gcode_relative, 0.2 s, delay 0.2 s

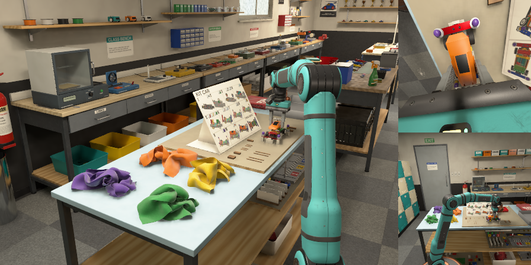R 398 -666 86, -1 0 -100, 100 -7 -1, 48. Base. Camera -4 952 618, 43 -84 -33, -89 -46 0

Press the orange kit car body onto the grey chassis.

G91 G1 X-0.1 Y-0.3 Z-4.6 A0.0 B0.0 C0.0 S37.6
